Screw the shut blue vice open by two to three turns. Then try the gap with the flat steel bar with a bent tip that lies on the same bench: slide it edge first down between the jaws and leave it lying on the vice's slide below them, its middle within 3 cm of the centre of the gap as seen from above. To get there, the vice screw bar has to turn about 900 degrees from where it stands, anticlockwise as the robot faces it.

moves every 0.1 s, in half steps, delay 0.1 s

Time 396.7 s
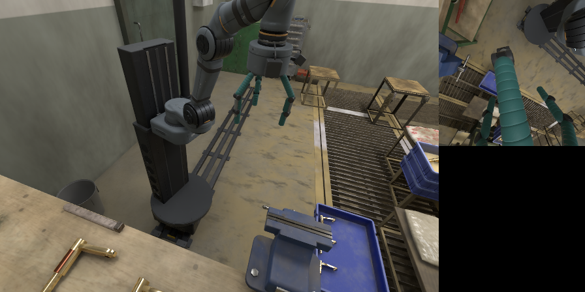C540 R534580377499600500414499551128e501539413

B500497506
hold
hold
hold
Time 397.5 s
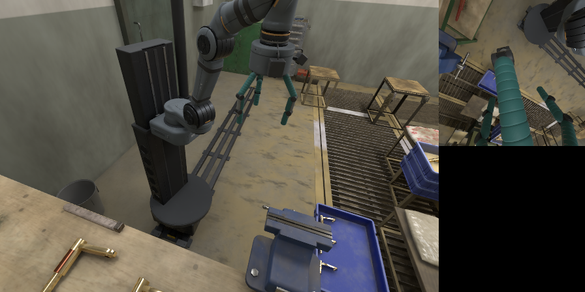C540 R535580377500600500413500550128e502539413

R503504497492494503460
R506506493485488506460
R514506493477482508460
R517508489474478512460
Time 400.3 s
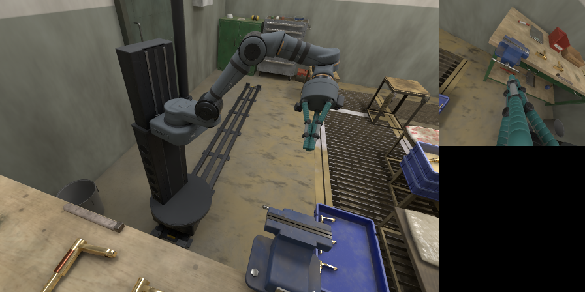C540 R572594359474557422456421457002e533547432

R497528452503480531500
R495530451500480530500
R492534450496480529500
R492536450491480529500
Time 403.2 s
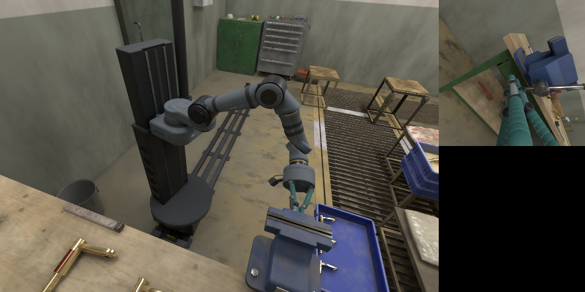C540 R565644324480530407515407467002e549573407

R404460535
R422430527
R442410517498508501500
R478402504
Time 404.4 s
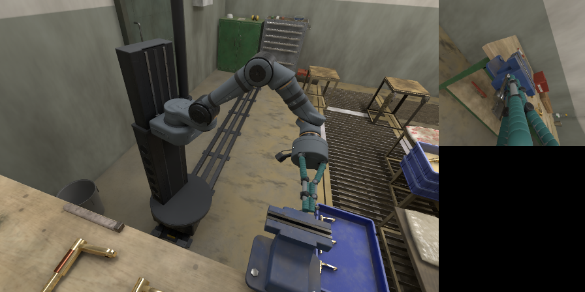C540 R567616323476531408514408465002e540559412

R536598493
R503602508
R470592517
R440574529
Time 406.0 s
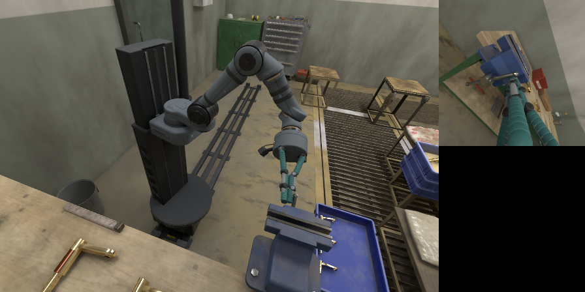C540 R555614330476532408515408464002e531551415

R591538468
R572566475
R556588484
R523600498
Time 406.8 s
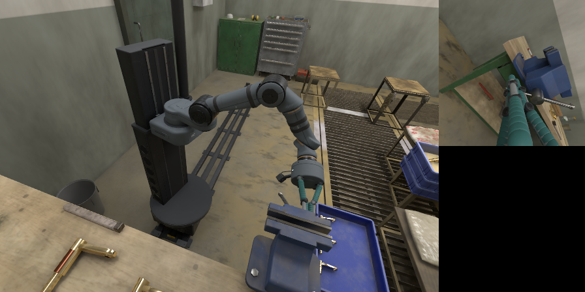C540 R571641325480530407515407467002e551573409

R403506538
R404470534
R410440529
R435416520
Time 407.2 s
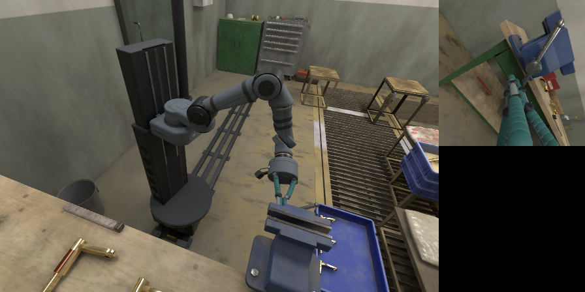C540 R554642333481531407516407466002e545565411

R461406510
R485422501
R504450494
R506472493
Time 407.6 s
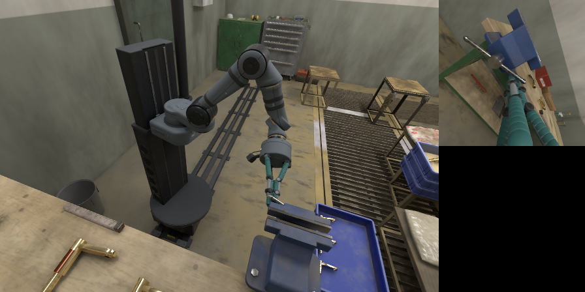C540 R546626335480532408515408464002e531551415

hold
hold
hold
R506494528
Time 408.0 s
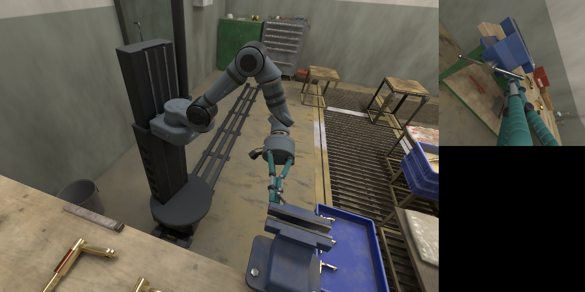C540 R547622334479531407515407466002e531551415

R508488550503502501500
R495486544512508504500
R477488524522514509540
R459488511529518510540
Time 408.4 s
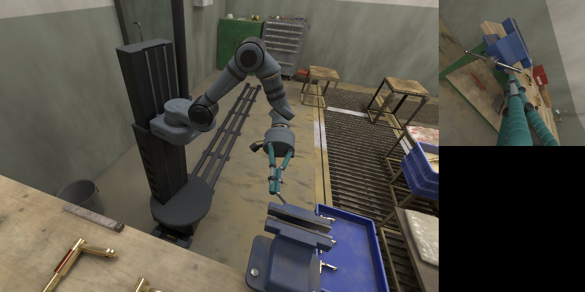C540 R547620342476534409516409462002e529548421

R448486509531518510540
R427482506528518507540
R405478497523518504540
R391480489518516504538
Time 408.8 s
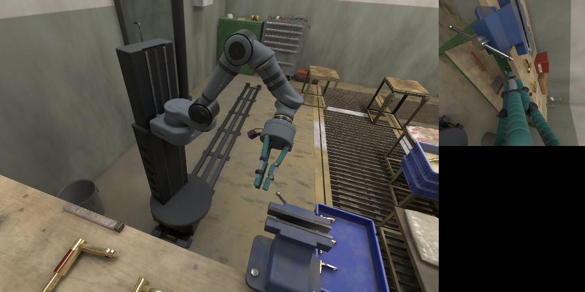C540 R535616344462550423515421441022e520543420

R390482485515514505500
R395486481510512505500
R394488478508514504500
R392490474510512503500
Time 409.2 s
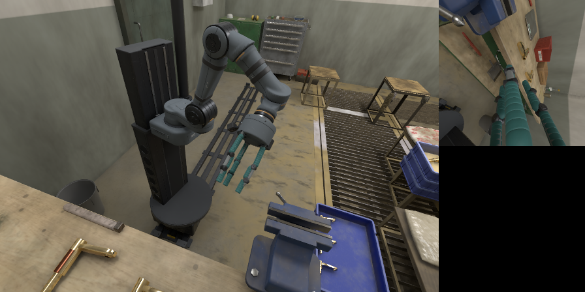C540 R511612341453558433511429431058e504539418

R393492471510510503500
R394494473511512500500
R396496472514512497500
R397500470517510494500
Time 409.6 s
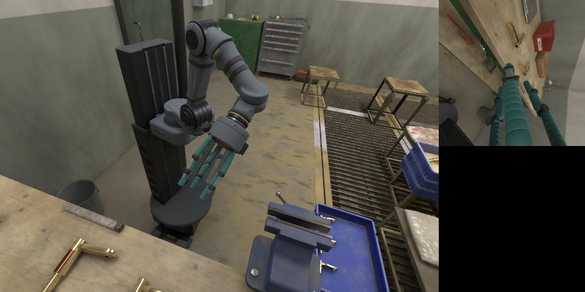C540 R488611335447562442505435425060e491537416

R397504470517510489500
R399506469520510486500
R403510470523508481500
R410514471525508476500
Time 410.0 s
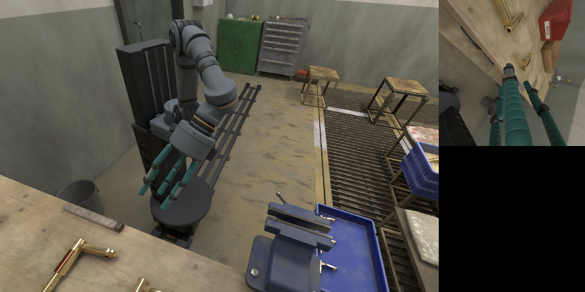C540 R465611328448574457494447416060e480537411

R421514476524506474500
R432516478524504472500
R442518483521504471500
R451520484519504470500
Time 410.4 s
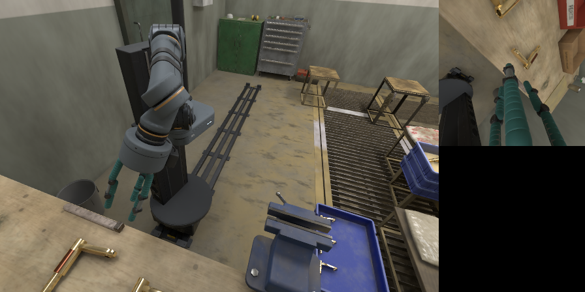C540 R447615322462589476480467408060e468539398

R457522486519504470500
R464522490518504468500
R471522491516504468500
R478520493514504474500
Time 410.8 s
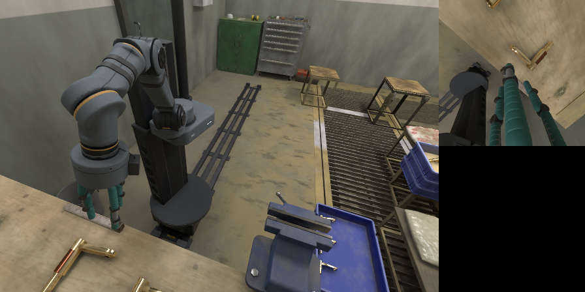C540 R437619319484598492471487405060e455545384

R486516497509502479500
R495510498504500488500
R498502501
hold
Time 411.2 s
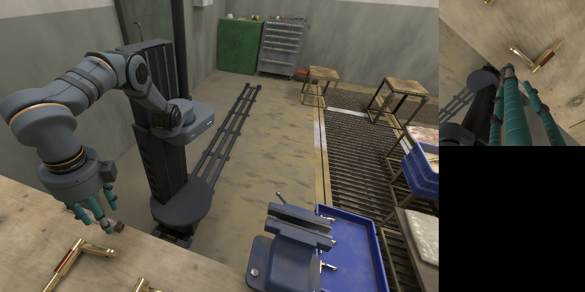C540 R433623318500600500468500405060e446550376

hold
R500528506
R500552513
R499554509
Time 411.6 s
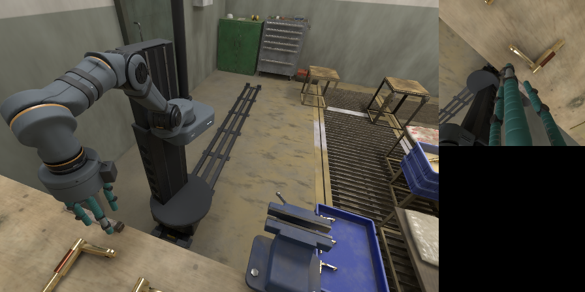C540 R433625319500600500468500405060e446550377

R499546503500502500496
R498534501
R500520500
R500508500
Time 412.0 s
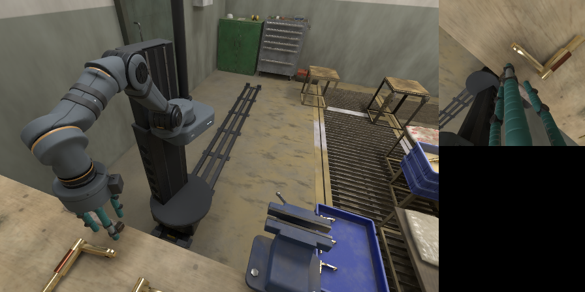C540 R433636320500600500468500405060e446550377

hold
hold
hold
R500500500500500500460
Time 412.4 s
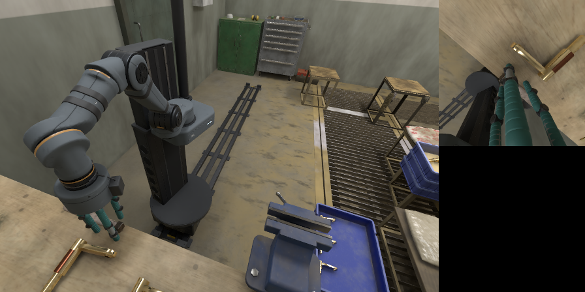C540 R433637320500600500468500405056e446550377

R500500500500500500460
R500500500500500500460
R500500500500500500460
R500500500500500500463
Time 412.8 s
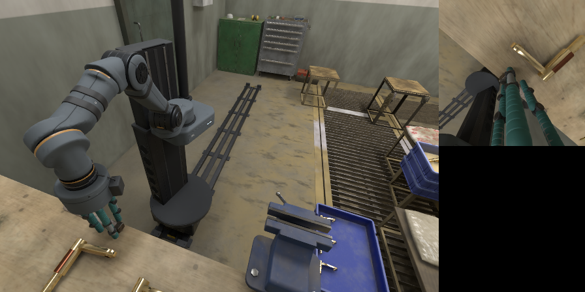C540 R433637320500600500468500405037e446550377

hold
hold
hold
hold
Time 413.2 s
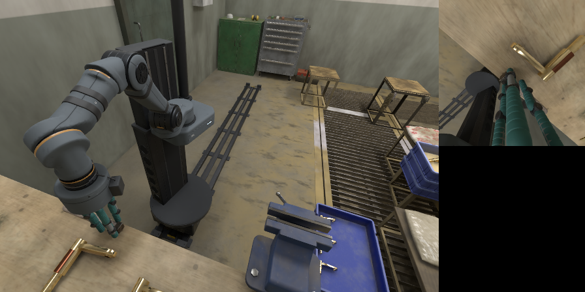C540 R433637320500600500468500405035e446550377

R500498500
R500488500
R500472500
R501450502
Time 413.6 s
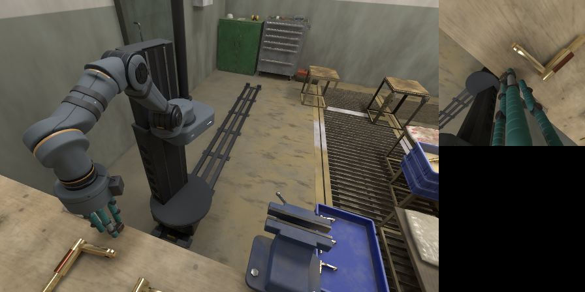C540 R433636320501600500468500405035e446550377

R501436502
R500454500
hold
hold
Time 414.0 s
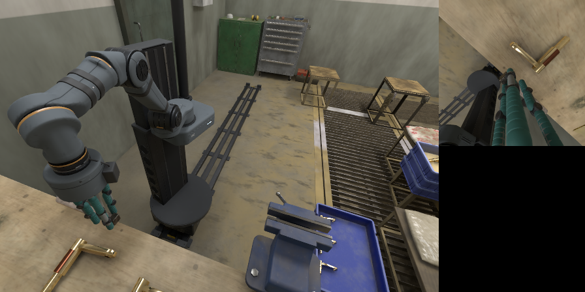C540 R434625320500600500468500405035e446549378

hold
R503494501497492510500
R504490499495486515500
R509484497492480520500
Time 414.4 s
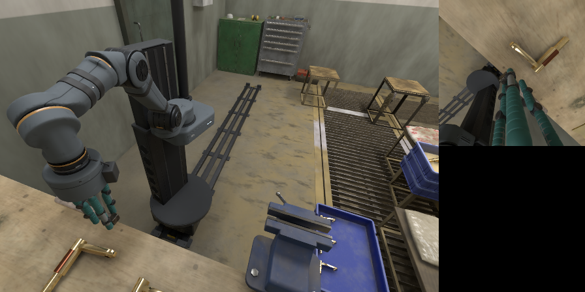C540 R433625320499600499470498405035e447548379

R511484496492476524500
R514482493491474527500
R515482490491474527500
R517482489493474526500
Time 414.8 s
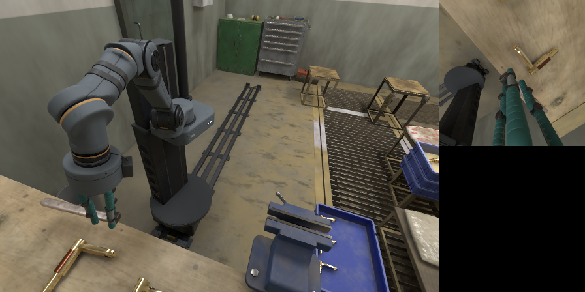C540 R436622319483598490488488401035e455544385

R519482487495474525500
R522482485495474525500
R524482485495476525500
R525480482495474527500
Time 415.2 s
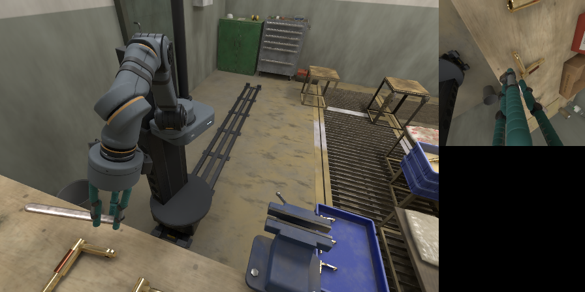C540 R440619315468592480511482402035e462542390

R527480481495474527500
R529482481497474527500
R532482482499474526500
R534480481500474528500
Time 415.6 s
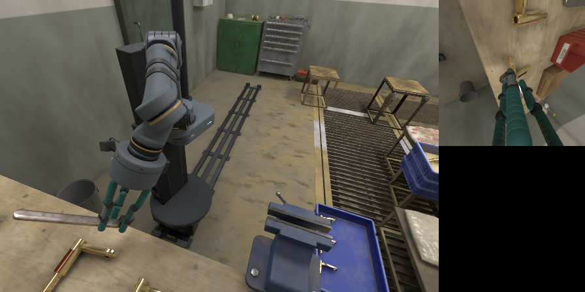C540 R446615311456584469534484408035e469541392

R537480480500474528500e526502501
R540482481499474526500
R540482481501474525500
R544482481503474526500
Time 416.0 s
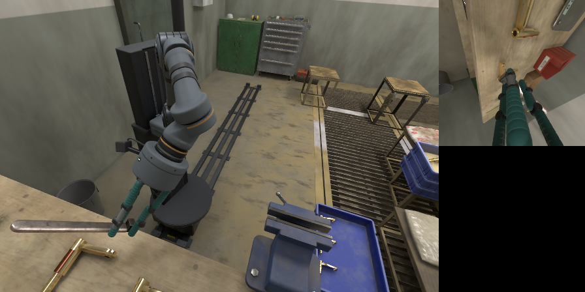C540 R454611307447574458555492417035e476541392

R549482484505476526500
R550482486507474525500
R551482488507472525500
R552484491509474524500
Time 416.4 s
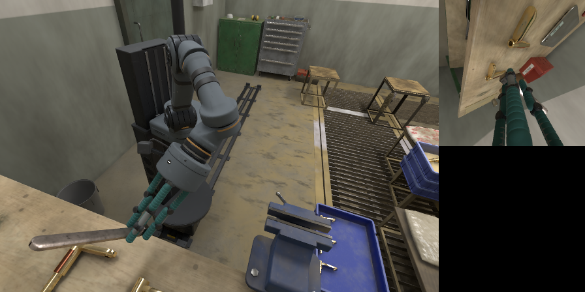C540 R465607303443565450571508430034e483543392

R555484492510474522500
R556484496510474522500
R556486501512474521500
R556486503513474523500
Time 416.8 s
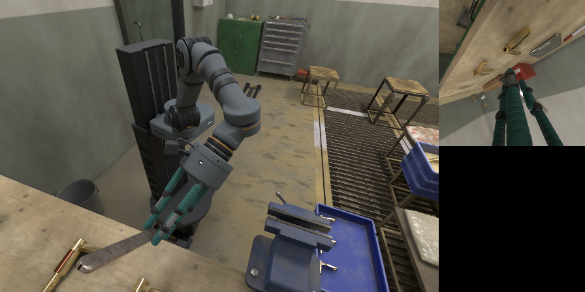C540 R477604301443560443581526447034e490544393

R558488506513474523500
R557488511512474521500
R554488514512476521500
R555490516512474521500
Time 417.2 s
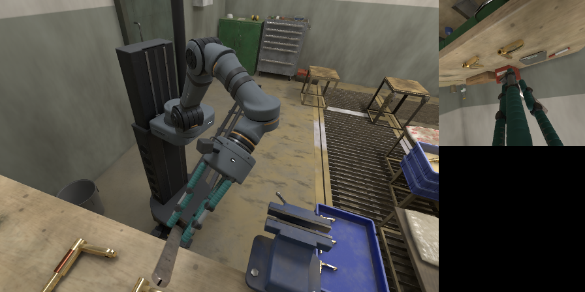C540 R490602303446557438583545468034e496544395

R554492518511474524500
R551492522509476524500
R551494524509476524500
R548496527509476524500
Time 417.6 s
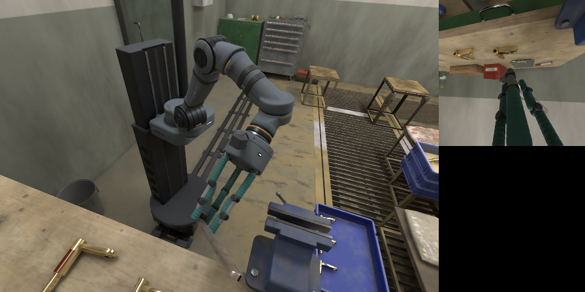C540 R502600307449554433578562490034e501544398

R546496528505478526500
R544498526502478527500
R541500525500478528500
R537500525495478527500
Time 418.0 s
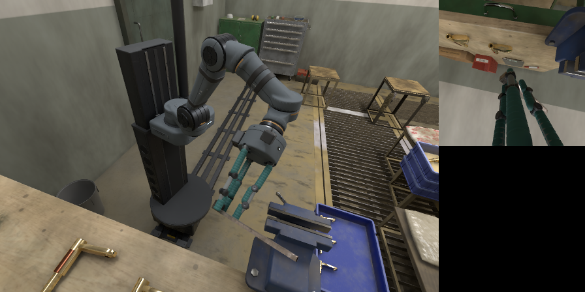C540 R512600313451547426564577507034e506544403

R532498524493478526500
R532500522491480527500
R529502521489482528500
R528504517487484528500
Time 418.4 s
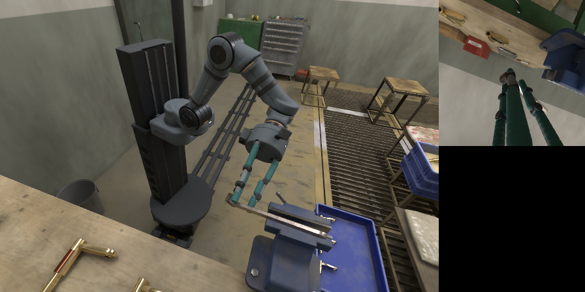C540 R520600318456533416544589512034e511544407

R523502515484486527500
R521504511483486528500
R518504508483486528500
R515504505485490523500
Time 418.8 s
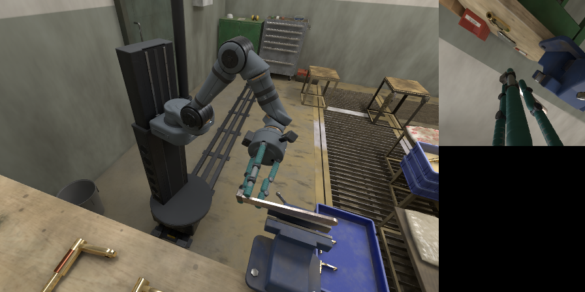C540 R526602322464511408519598504034e521548408

R510504505487494516500
R505502502492496507500
hold
hold
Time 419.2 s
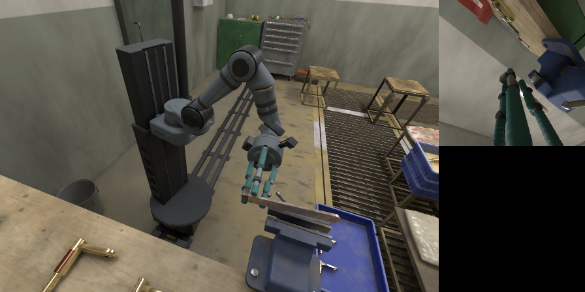C540 R528603322468500405508600497034e525551406

hold
hold
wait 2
R498496501
hold
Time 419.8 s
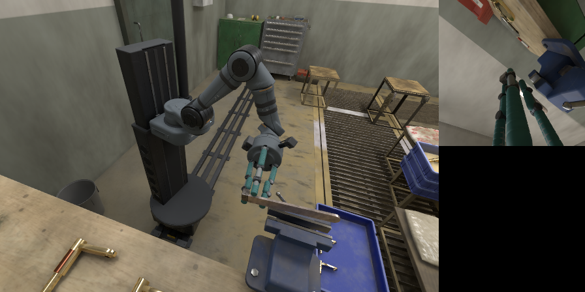C540 R528603322468500405509600498034e525551406

hold
hold
R498512505498502501500
R496526508
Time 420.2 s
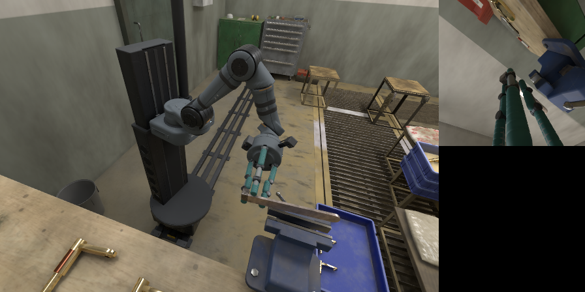C540 R528602322468500405509600498034e524551406

R500534504
R501540502500500500500
R500544500501502504500
R504546499503502508500
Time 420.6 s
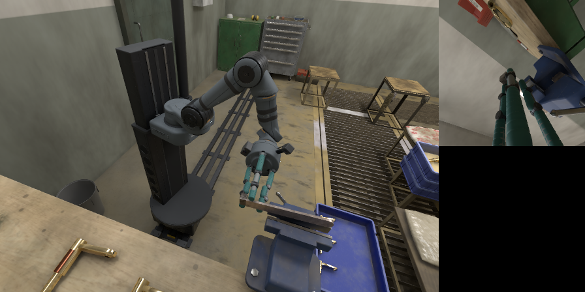C540 R527610323467500406507600497034e530556404

R512544498503500508500
R519538495502498506500
R525528493
R527522492503500501500
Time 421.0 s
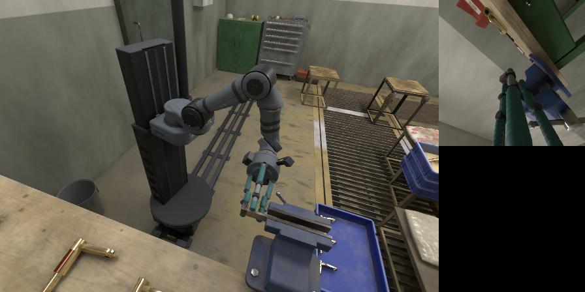C540 R530620322466499406501600499034e537564401

R523516494
R518512496
hold
hold
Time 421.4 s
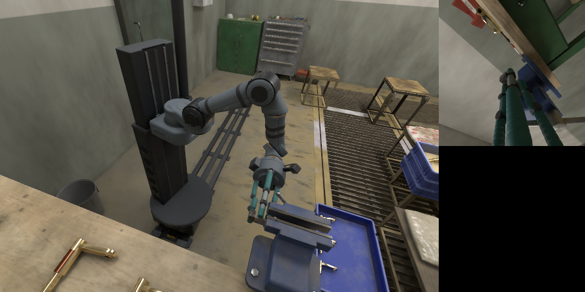C540 R535624321466500406500600500034e541569401

hold
R500500500500500500514
hold
hold
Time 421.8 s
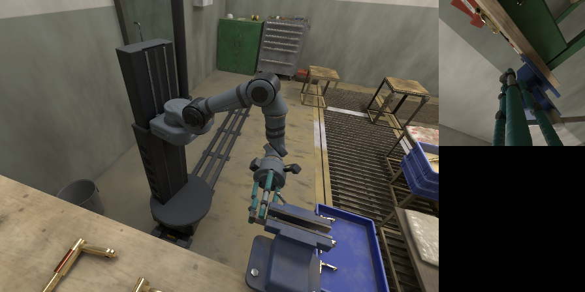C540 R535624321466500406500600500035e541569401

hold
hold
hold
R500500506
